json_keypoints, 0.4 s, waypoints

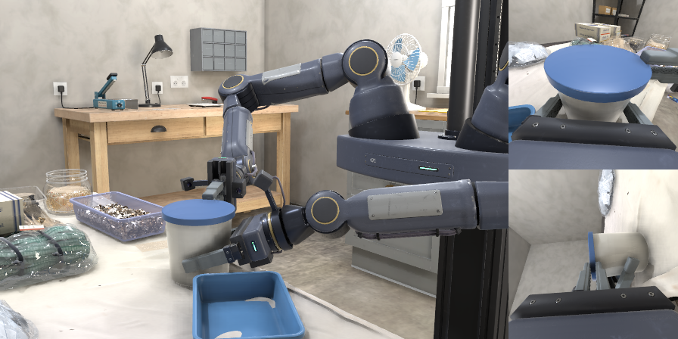R 580 -113 834, 74 67 -4, -3 -3 -100, 9. L 628 -68 760, 63 -70 -34, -74 -67 0, 102. Camera 1050 620 1042, -60 -78 -17, -79 61 0
{"right": {"points": [490.9, -193.8, 839.5, 580.2, -113.0, 848.9, 579.3, -113.9, 819.6]}, "left": {"points": [551.5, 15.5, 800.7, 582.6, -109.0, 760.4, 672.4, -27.2, 760.2]}}

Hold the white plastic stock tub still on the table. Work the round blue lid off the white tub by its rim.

{"right": {"points": [491.7, -203.4, 869.2, 580.8, -122.7, 875.1, 580.3, -123.1, 854.7]}, "left": {"points": [551.5, 16.6, 800.8, 579.4, -110.5, 759.6, 675.6, -23.0, 760.3]}}
